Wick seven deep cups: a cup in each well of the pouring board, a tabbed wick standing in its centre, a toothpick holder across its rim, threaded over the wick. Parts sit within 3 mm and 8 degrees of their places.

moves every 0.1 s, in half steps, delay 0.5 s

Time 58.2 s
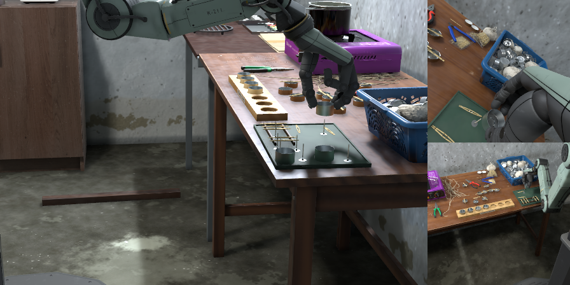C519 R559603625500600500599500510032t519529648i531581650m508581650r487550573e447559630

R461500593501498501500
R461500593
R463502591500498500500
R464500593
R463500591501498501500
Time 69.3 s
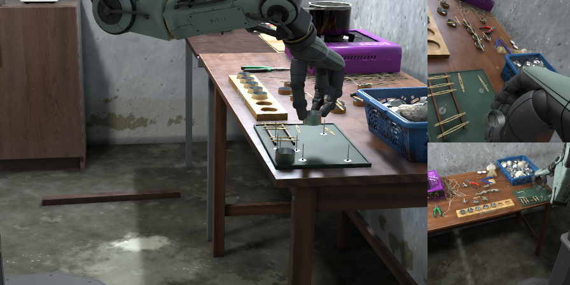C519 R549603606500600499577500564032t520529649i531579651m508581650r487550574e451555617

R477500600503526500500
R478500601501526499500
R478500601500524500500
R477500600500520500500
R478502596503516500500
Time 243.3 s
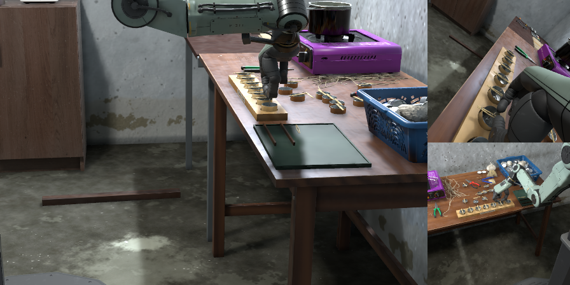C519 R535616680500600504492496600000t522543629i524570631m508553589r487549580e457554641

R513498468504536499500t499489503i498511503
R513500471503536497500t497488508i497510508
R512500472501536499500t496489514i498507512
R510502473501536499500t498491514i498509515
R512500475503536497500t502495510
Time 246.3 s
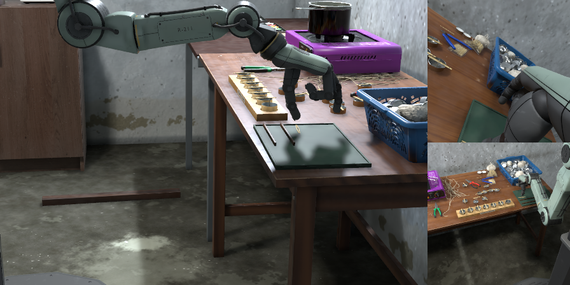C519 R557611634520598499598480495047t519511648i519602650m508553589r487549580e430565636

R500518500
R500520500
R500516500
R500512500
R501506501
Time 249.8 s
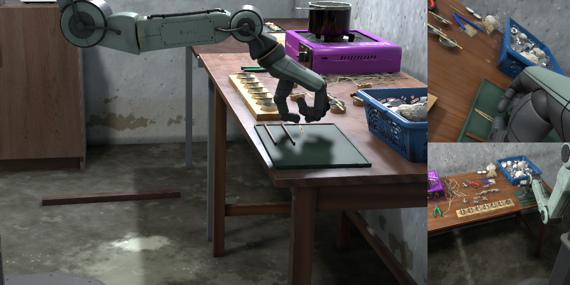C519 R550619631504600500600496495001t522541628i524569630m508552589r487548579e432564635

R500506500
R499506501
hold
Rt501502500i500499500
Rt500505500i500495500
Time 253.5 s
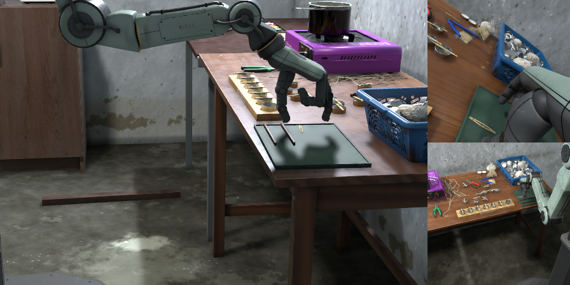C519 R551614632509600499599491494045t521513648i519602650m508552590r487549579e431564635

R513498505500500494500
R510500502
R507500502
hold
R503500500
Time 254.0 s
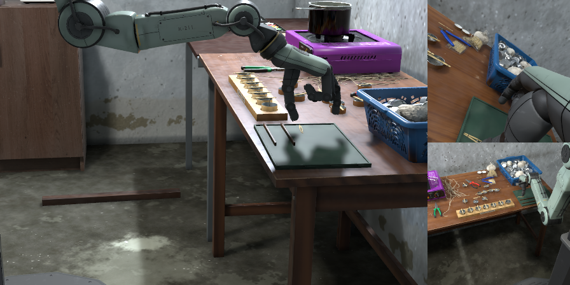C519 R557612633519598499598481493048t519510649i519602650m508552590r487549579e430565636

hold
hold
R500508500
R500518500
R500520500
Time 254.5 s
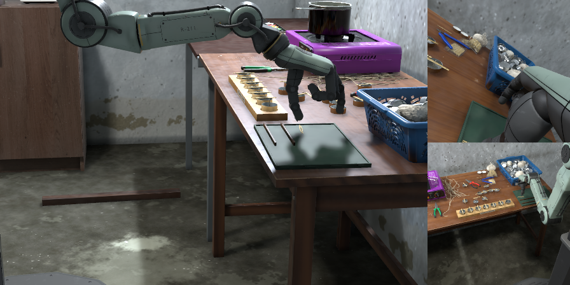C519 R559612634520598499598480493048t519510649i519602650m508552590r487549579e431564636

R499516499
R499512499
R500508500
R504504502
R508502500
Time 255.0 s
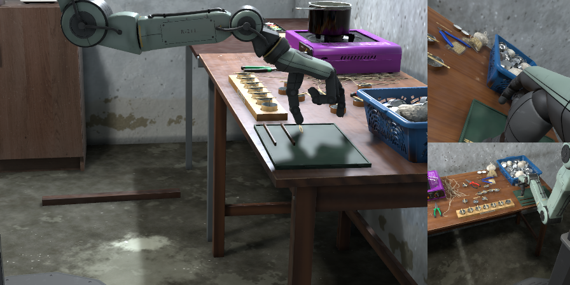C519 R559614634520598499598480493048t519510649i519602650m508552590r487549579e432564636

R513502499
R514502497
R516500499t500501500
R516500499499500499500
R516502499
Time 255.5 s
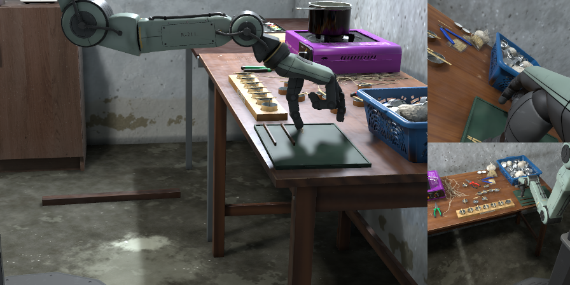C519 R559616634520598499598480493048t519510649i519602650m508552590r487549579e432564636

R513500499
R507496499t501501500
R500492500t501501499i500498498
R493488501t500504494i500495492
R490488501t501508486i501492487
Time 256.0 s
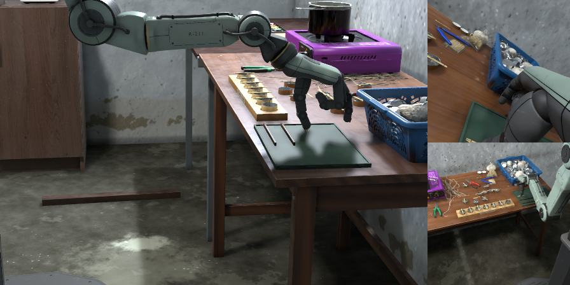C519 R564616633520598498598480493048t519510649i519602650m508552590r487549579e436563636

R487494498t502510481i502492483
R486498497500500503500t502509486i502492488
R483500497501500507500t501508493i502491494
R480502494501500510500t500509498i501490499
R480504494501500513500t500508499i501489500
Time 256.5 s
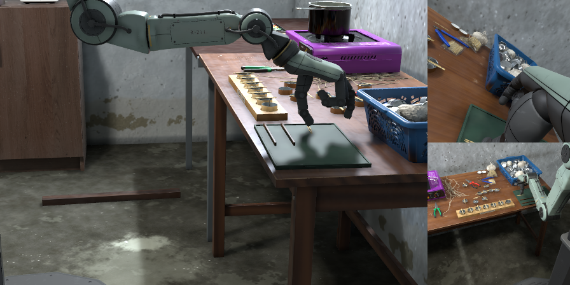C519 R564614633521598498598479493041t520514645i519597645m508552590r487549579e437563636

R480506494501500513500t500505500i501489500
R486510494501500513500t501505500i501493500
R489514497501500513500t501507500i501495500
R493514498500500508500t500508500i500496500
R496514498500500506500t500501500i500499500
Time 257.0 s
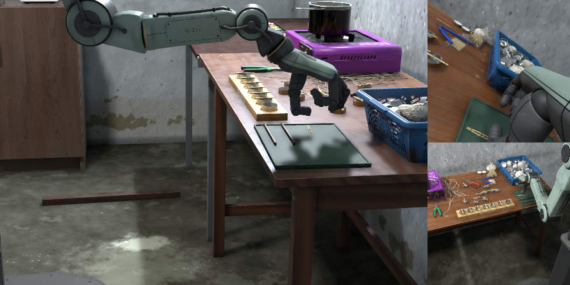C519 R559614632515599499599485493019t522529629i523582630m508552590r487549579e434564636

R499510499t500497500i500498500m500500498r500500499
R499508499t500497500i500499500m499500500r500500501
Rt500503500m500500501
R500502500m500500501r500500501
Rt500505500
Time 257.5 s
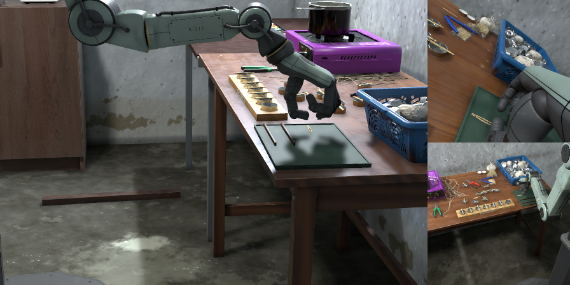C519 R555618631505600499600495493003t522539629i524571631m508552590r487549579e436563635

Rt500500499i500498499r500500499
R500502500t500501500i500499500
R499510501500494500500
R496516501500490500500t500501500i500499500m500500498r500500499
R497518500t500502500i500501500m500500501r500500501
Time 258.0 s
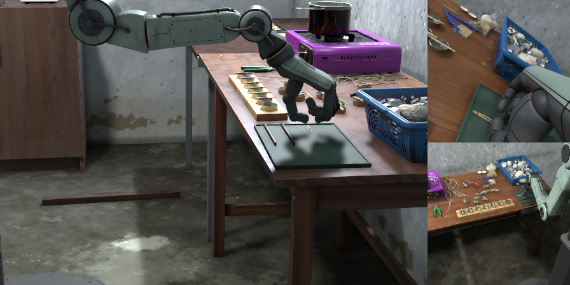C519 R555619631504600500600496493002t522540629i524570631m508552589r487549580e436563635

R499518501i500501500m500500501r500500501
R500512500
R500506500
R500504500
hold
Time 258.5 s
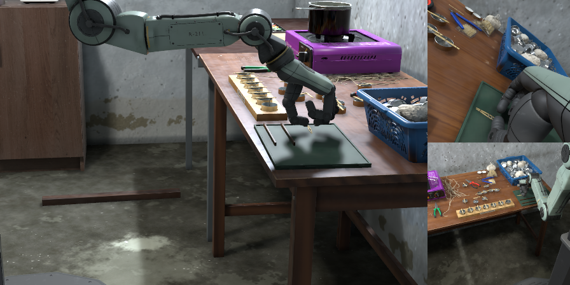C519 R555622631504600500600496497000t522541629i524569630m508552588r487549579e436563635

hold
Rt499503500i500497500
Rt500504500i501495500
Rt500504500
Rt500504500i500495500
Rt500500501i500499500
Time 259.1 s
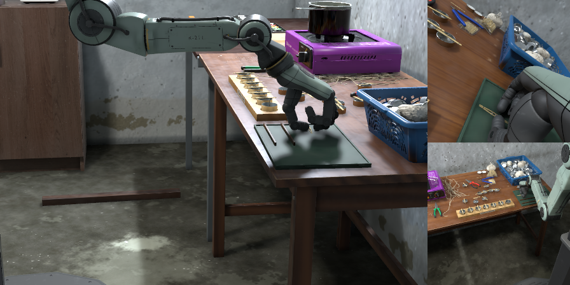C519 R555624631504600500600496497000t523543629i524570630m508552590r487549580e436563635

Rt500500499i500499499m500500499r500500499
Rm500500497r500500497
Rt500502499i500498499
Rm500500497r500500497
hold
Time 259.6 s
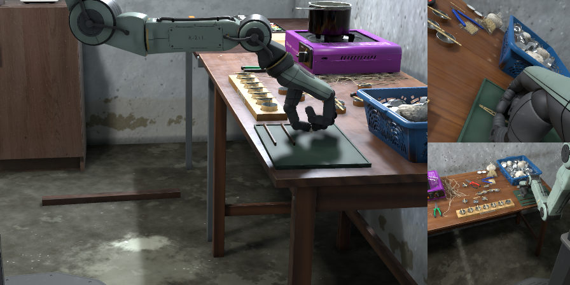C519 R555624631505600500600495497000t522546629i525566631m508552590r487549580e436563635

hold
R500496500
R500492500
R500488500
R500486500
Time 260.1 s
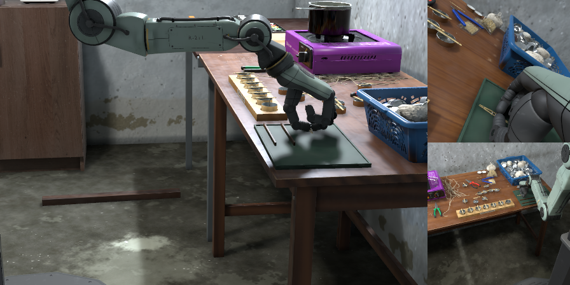C519 R555624631504600500600496497000t522546629i525566630m508552586r487549576e436563635

R500486500
R500490500
hold
hold
hold
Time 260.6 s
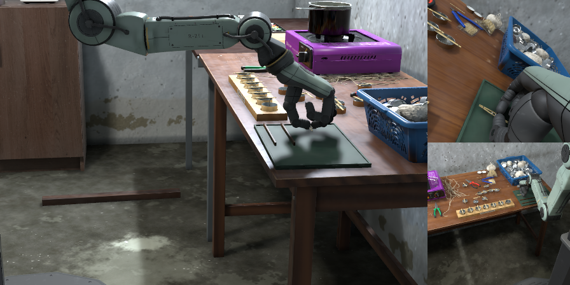C519 R555622631504600500600496497000t522546629i525566631m508552586r487549576e436563635

R500480500500496500500
R500462503500492500500
R496458507500482500500
R493464513500470500500
R491472517500464500500
R490480521501464501500
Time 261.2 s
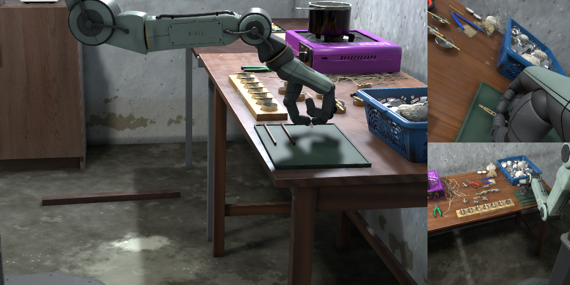C519 R555621631504600500600496497000t522546629i525566631m508552586r487549576e436563635

R490488524501464501500
R490494524501464501500
R488498522501464501500
R490498521500464500500
R490500521500466500500
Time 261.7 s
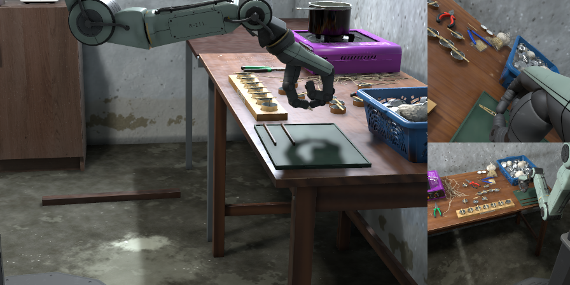C519 R553611634505600500598495518000t522546629i525566631m508552586r487549576e437563634

R488500522501466501500
R490500521501464501500
R490500521501464501500
R490500521501466501500
R490500521500464500500
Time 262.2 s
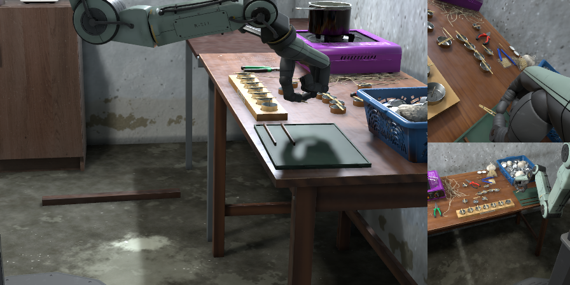C519 R550609640504600502586496551000t522546629i525566631m508552586r487549576e440562632

R490500521500464500500
R490500521501466501500
R490500521501466501500
R488500522500464500500
R488498525500464500500
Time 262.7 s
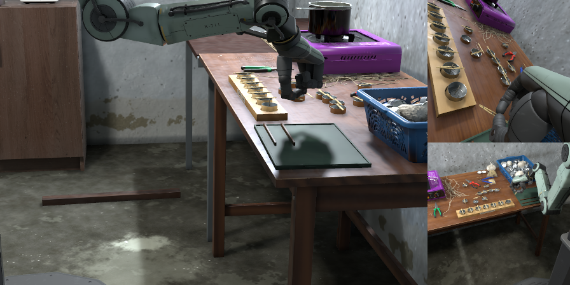C519 R547609646503600503564496577000t522546629i525566631m508552586r487549576e445560631

R488500525501464501500
R488500525501464501500
R487500529500466500500
R482500534500468500500
R481502538500470500500
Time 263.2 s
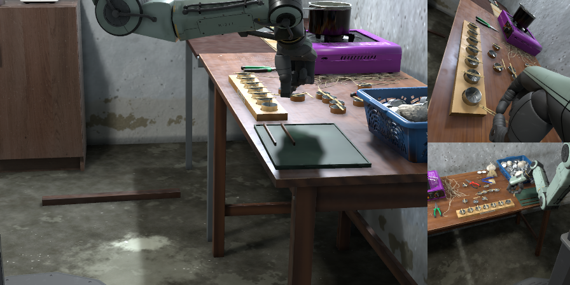C519 R543609652502600504534496594000t522546629i525566631m508552586r487549576e452557631

R484506532500482500500
R487510524
R493508513
hold
hold
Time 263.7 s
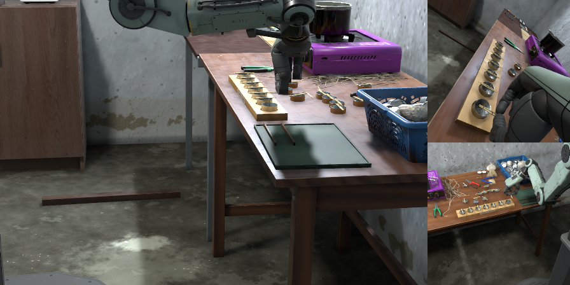C519 R539609660500600504500496600000t522546629i525566631m508552586r487549576e458554633

hold
R500506500
R500512500
R500514500500502500500
R501512501
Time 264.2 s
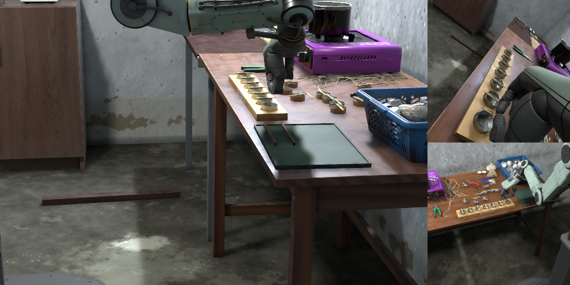C519 R536611666500600504492496600000t522546629i525566631m508552586r487549576e458554636

R499510501
R500506500
R500506500
R500504500
hold
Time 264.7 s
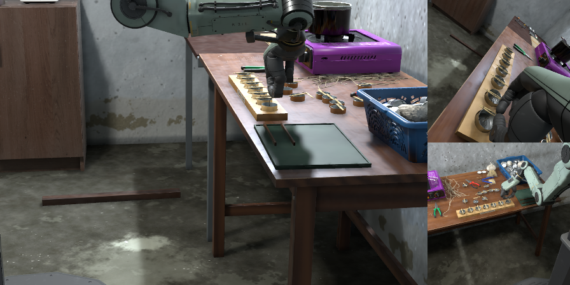C519 R537613666500600504493496600000t522546629i525566631m508552586r487549576e458554636

R500500500
hold
hold
R500504500
R500508500
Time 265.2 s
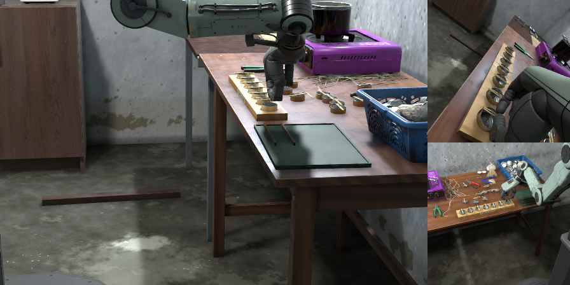C519 R536615666500600504493496600000t522546629i525566631m508552586r487549576e458554636

R500510500
R500508500
R500506500
R500504500t500502499i500499500m500500499
Rt500501500
Rt500499500i500501500m500500501
Rm500500501
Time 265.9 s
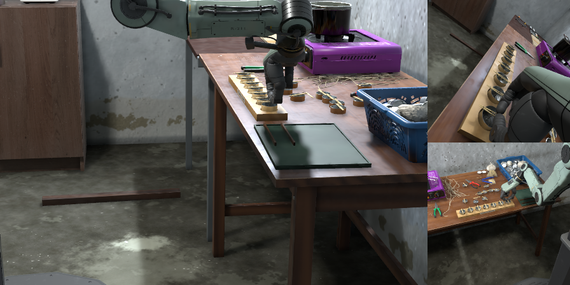C519 R536617666500600504494496600000t522546629i525566631m508552586r487549576e458554636

Rt500498500i500502500
Rt500497500i499504500m500500501r500500502
Rm500500502r500500503
Rm500500503
Rr500500502
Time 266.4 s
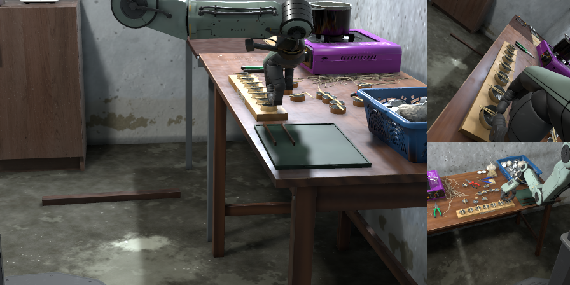C519 R536618666500600504493496600000t522546629i525566631m508552586r487549576e458554636

hold
hold
R500496500
R500492500
R500486500
R499480499t501499500i500501500
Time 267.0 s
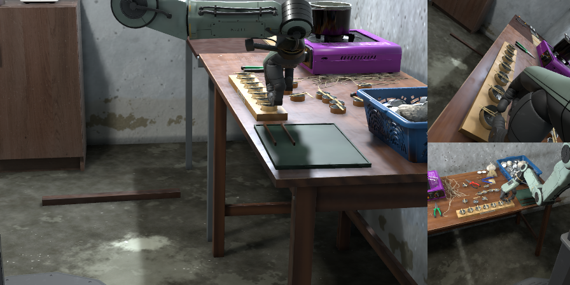C519 R536618666500600504493496600000t522543629i524570631m508552589r487549579e458554636

R499470499t500495500i499505500
R500464500t500492500i499508500
R500462500499506501500t500489500i499510500
R500464500499514501500t500489500i499510500
R499470501500520500500t500491499i499511499
R499476501500524500500t499489504i498511503
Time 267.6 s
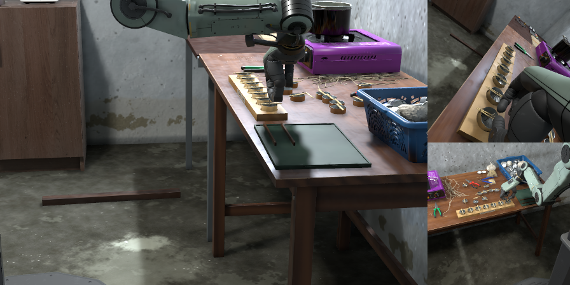C519 R536615666500600504493496600000t522542629i524571631m508552589r487549580e458554636

R500480500500526500500t496489510i497510508
R499482499499524501500t497488515i498507513
R497484500499524501500t499491514i499506514
R496484501500524500500t502491509i500509510
R496484501500524500500t503489505i500512505
